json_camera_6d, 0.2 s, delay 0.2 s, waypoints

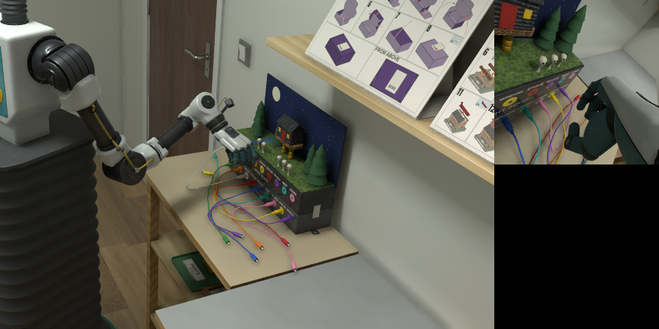R -11 7 1905, 14 89 44, 81 15 -56, 11, tips 17 28 106, 18 66 108, 6 43 74, -10 40 66, -21 39 60. Base. Camera 1067, 8 -88 -47
{"arm": {"position": [-0.011, 0.007, 1.905], "rotation": [0.569, -0.435, 0.698, 0.811, 0.154, -0.565], "gripper": 0.011, "thumb": [0.017, 0.028, 0.106], "index": [0.018, 0.066, 0.108], "middle": [0.006, 0.043, 0.074], "ring": [-0.010, 0.040, 0.066], "little": [-0.021, 0.039, 0.060]}, "base": [0.000, 0.000, 0.000]}

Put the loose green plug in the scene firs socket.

{"arm": {"position": [-0.031, 0.052, 1.839], "rotation": [0.362, -0.334, 0.870, 0.928, 0.035, -0.372], "gripper": 0.012, "thumb": [0.017, 0.028, 0.106], "index": [0.018, 0.066, 0.108], "middle": [0.007, 0.043, 0.073], "ring": [-0.010, 0.040, 0.066], "little": [-0.021, 0.039, 0.060]}, "base": [0.000, 0.000, 0.000]}
